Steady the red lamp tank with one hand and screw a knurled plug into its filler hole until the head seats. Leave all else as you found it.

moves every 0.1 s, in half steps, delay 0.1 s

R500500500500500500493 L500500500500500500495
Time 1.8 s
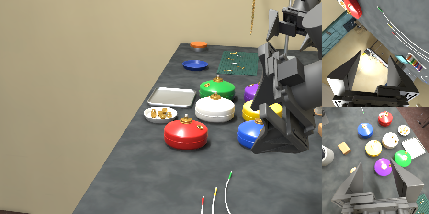C521 R570573538457569442412483545075 L536580432427554541498558419075

R498502498502492504500 L496502508498504498500
R494504492508482508480 L493504522496508496485
R483508485515460519500 L483504551490518495500
R475516477524436529477 L473506584481528491483
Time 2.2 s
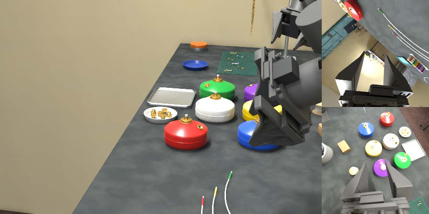C521 R569574537460569440409477533048 L535581437430557543494556417055

R468522472528418538500 L462508612473538490500
R468524468528410542481 L459512629469542490483
R466524466525404545500 L456512637467546492500
R466524468523402547495 L456510639467548492496
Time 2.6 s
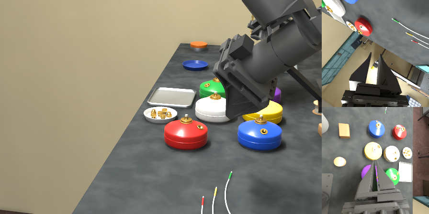C521 R562578530480572434420449468000 L528582462449572548471538412017

R466526468519402547500 L456510639466550494500
R466526466515402547500 L458512639464552496500
R466526466511402547500 L460516637464554500500
R468526468507404546500 L462520634464554502500
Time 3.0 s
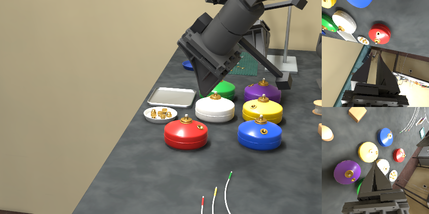C521 R555583524499575434474436428000 L519584488466583544443519420017

R474522473504420538500 L465530622466552502500
R483516481501442526500 L472544606470546504500
R491508488501466516500 L479556585476538503500
R496504494 L482562569480530503500
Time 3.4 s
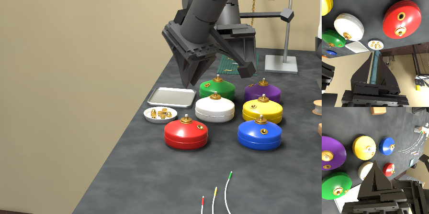C521 R552585521509576436510435424000 L514591506474589538424505436017

L487556549486522503500
L490544533490516503500
L493526516
hold
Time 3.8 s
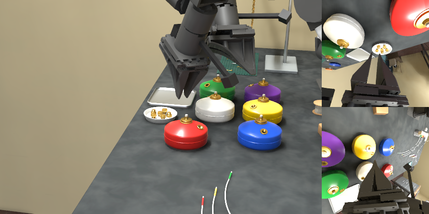C521 R552585521509576436511435425000 L512599513477591534417500444017

L500504502
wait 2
L496504500
L490508499502498500500
L480514497504496498500
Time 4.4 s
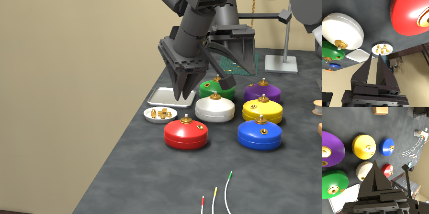C521 R552585521509576436512435425000 L511600513477591535417500444017

L468524496506494496500
L464528494508494496500
L464528496508494498500
L472524498508494498500
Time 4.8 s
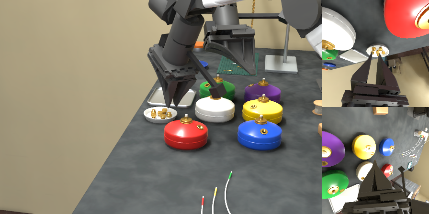C521 R552585521509576436512435425000 L505605512478590538420505441017

L482522497
L490518499
L496512500
hold
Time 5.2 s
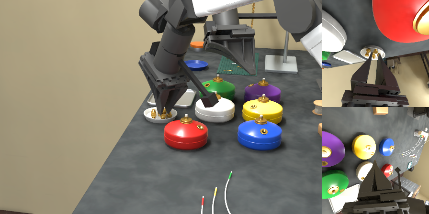C521 R552585521509576436512435425000 L503608512478589539420506440017

L498504500
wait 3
L500502502
L500504502
L498508502
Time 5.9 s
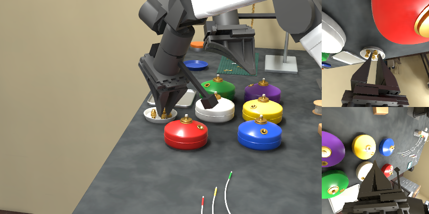C521 R552585521509576436512435425000 L503608512478589539420506440017

L500512502
L500510502
L500508500
hold
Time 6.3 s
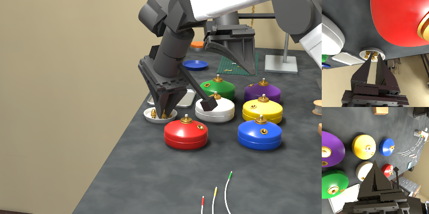C521 R552585521509576436512435425000 L503609512478589539420506440017

hold
hold
L500502502500500500492
hold
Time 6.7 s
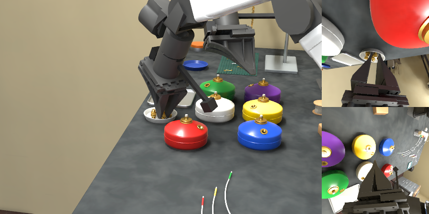C521 R552585521509576436512435425000 L503610512478589539420506440013

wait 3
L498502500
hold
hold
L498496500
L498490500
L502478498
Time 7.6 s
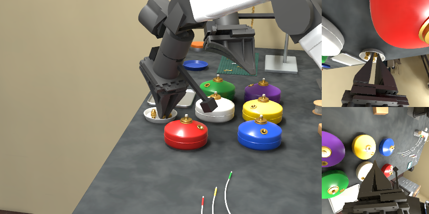C521 R552585521509576436512435425000 L503609512477589539420506440011

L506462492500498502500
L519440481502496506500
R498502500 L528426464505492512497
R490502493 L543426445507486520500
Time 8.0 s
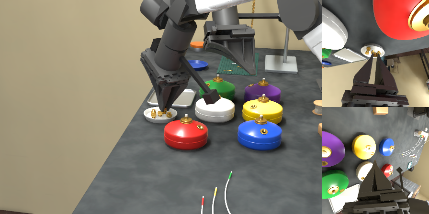C521 R552585520509576436512435425000 L505601510475588539421505439012

R477502483500500500500 L554436431509482525500
R458508470 L562460422514478529500
R440512459498500500500 L562484420516476531500
R425514448 L558502421516476529500
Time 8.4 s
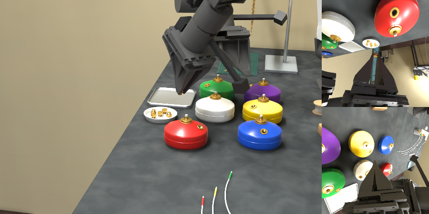C521 R544586516509576436512435425000 L516591496453577542430496428011

R419514443498500500500 L552512425516476527500
R417514443498500500500 L539520440513482521500
R417514445498500500500 L526524456511486513500
R419516445498500500500 L507528476506492508500
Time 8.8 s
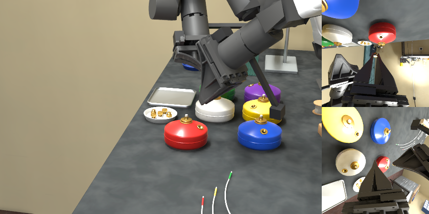C521 R530589506509575435512434426000 L523593485438566542440494420011

R423518446 L495528490
R431520448498500498500 L494524498
R445524453498500498500 L494516500
R466528462 L496508500
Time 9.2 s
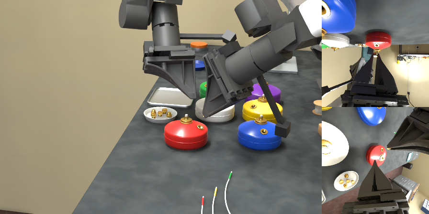C521 R516592496508574434513433427000 L523598483436564542442494419011

R484530471 L498504500
R495528482
R498522492
R500514496
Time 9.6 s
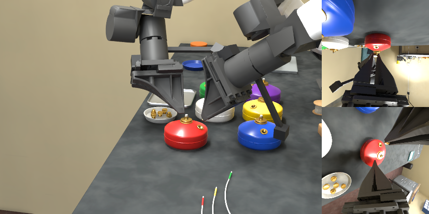C521 R513598492509574433512433427000 L522598483436564542442494419011

R500510500
R498512502502500500500
R498516504506500502500
R498516508508500502500
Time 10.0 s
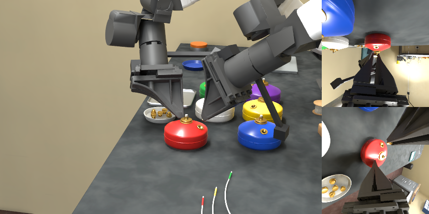C521 R513599492509574434512433427000 L522598483436564542442494419011

R497520510508500504500
R497526512510500503500
R497530514512500503500
R497528514514500503500
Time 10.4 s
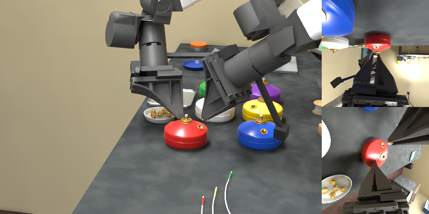C521 R513600492509574434512433427000 L522598483436564542442494419011

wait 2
L498502500
R495528516 L498504500
L498508500
L496510500498500500500
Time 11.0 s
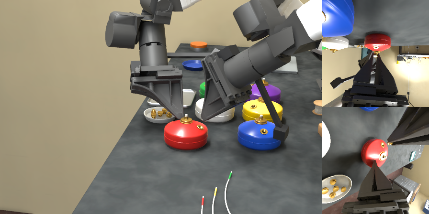C521 R513600492509575434512433426000 L522599483436564542442494419011

L496512502
L496512502
L494510502
L496510502500500502500
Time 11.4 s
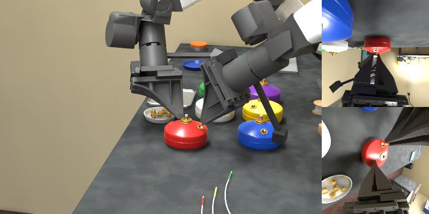C521 R513600492509575434512433426000 L522601483436565541442494419011

L496508502
L496506500
L500508496498500500500
L502510494496500498500
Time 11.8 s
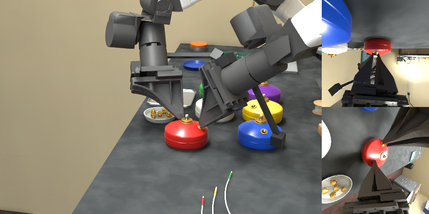C521 R513600492509575434512434426000 L521603483435564541442493419011

R495526514 L502510494
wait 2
L504508494492508496500
L504508494486518497500
L504508494478540501500
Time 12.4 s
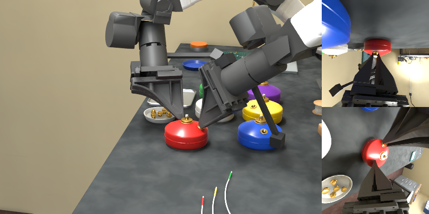C521 R513600492509575434512434426000 L521603483439566543436490424011

L504508494472562506500
L504508494469580510500
L504506494467586510500
L502506494465588512500
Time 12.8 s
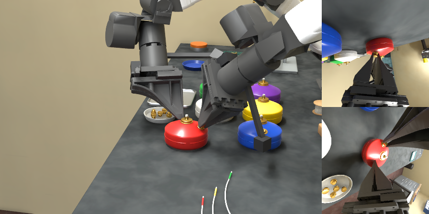C521 R513600492509575434512434426000 L522603483456571555411475461011

L502506494465588512500
L500506494465588514500
L498504494465588514500
L496504496465588514500
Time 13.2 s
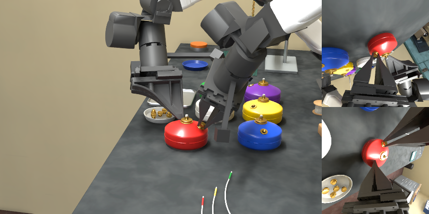C521 R513600492509575434512434426000 L522603483483581556409465522011

L494504496465588514500
L492504498467586516500
L492504500469578516500
L494504502477562511500
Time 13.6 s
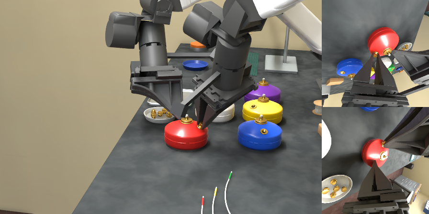C521 R513600492509575434512434426000 L522602482505592539443470576011

L494502500484542509510
L494504500492522506500
hold
L494502502498502502500
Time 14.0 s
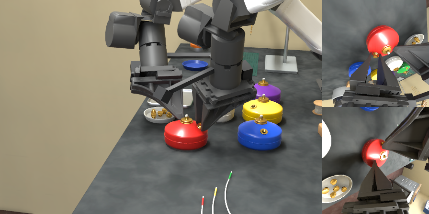C521 R513600492509575434512434426000 L522603482508594534454473585021

L494502502500498500500
L494500502506480500500
L496500502514458499500
L494500502524426497500
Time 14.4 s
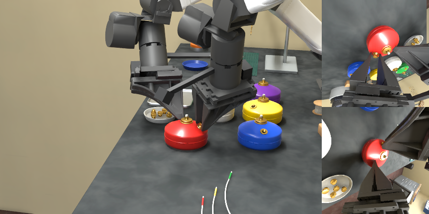C521 R513600492509575434512434426000 L522602482505592538444471578021

L496500502532400494500
L496500502535386490500
L496498500535380488500
L498498500535380484500
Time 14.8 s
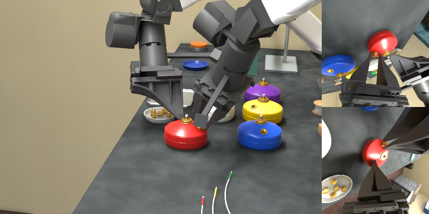C521 R513600492509575434512434426000 L522603483478583552408465517021

L500498500535382482500
L498498502537382482500
L498498502537382480500
L498498500539382480500
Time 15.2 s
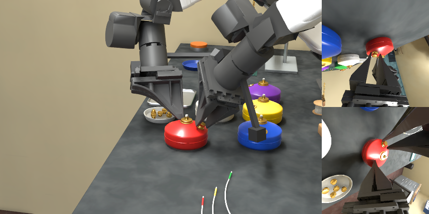C521 R513600492509575434512434426000 L522602483450576542422482441021

L498498500539382478500
L498498500541384478500
L498500500543384478500
L498500498543384479500
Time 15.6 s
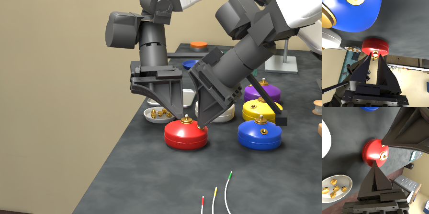C521 R513600492509575434512434426000 L521602483438576518485511402021

L498500498545384481500
L500500496545384483500
L500500496543386483500
L498500496535406486500
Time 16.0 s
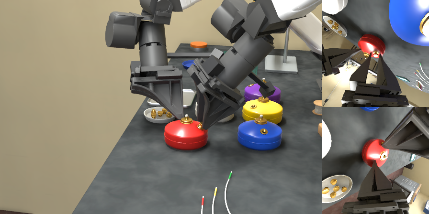C521 R513600492509575434512434426000 L521602483443582495557535425021

L498500498525430489500
L500500500514460493500
hold
hold
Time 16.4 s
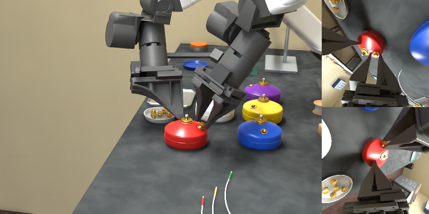C521 R513600492509575434512434426000 L521602483450586487579539452021

L502502502502500500500
hold
L500500500
L500498500500500500489
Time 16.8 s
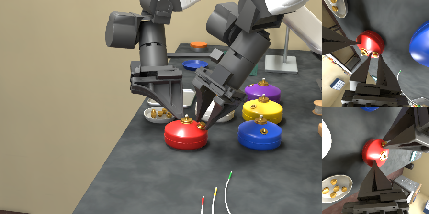C521 R513600492509575434512434426000 L521602482450586487579539452021

L502498500498500500500
L502496498496502502500
L502496498492516504497
L502498498484534505500
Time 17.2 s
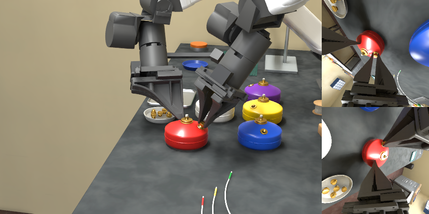C521 R513600492509575434512434426000 L521602483449585487577539449011

L500500500475562509500
L500500500465590512500
L500500500457610515500
L502500500453618517500
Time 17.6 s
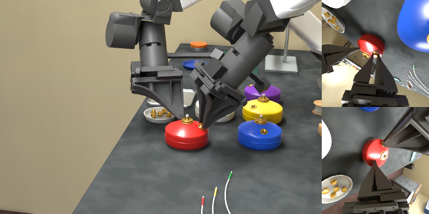C521 R513600492509575434512434426000 L521602483440580500537528411011

L502500498453620517500
L502500498451624517500
L502500498451624517500
L502500498453622517500
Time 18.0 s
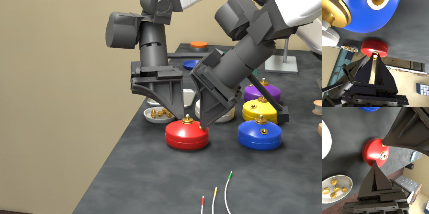C521 R513600492509575435512434426000 L522602483441577525459498409011

L502500498453622517500
L502500498453622517500
L502498498453620517500
L500498498453620517500
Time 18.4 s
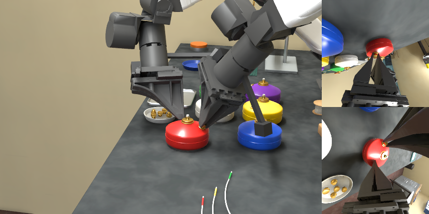C521 R513600492509575435512434426000 L522603483461582541409471471011

L500498498455620517500
L498498498455622517500
L498498498457616517500
L496498500459610516500
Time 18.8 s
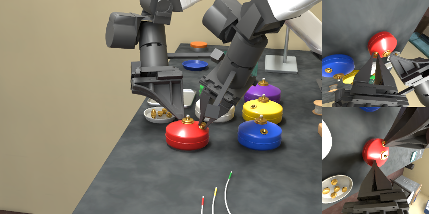C521 R513600492509575435512434426000 L523603482484591537421465551011

L496498500467586512500
L496496502478560509510
L496496502490530505500
L496498502496512502500
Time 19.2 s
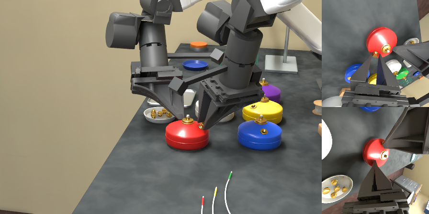C521 R513600492509575435512434426000 L522602482492596527454473584021

hold
L500500498500498500500
L500500498508482498500
L500500500516458495500
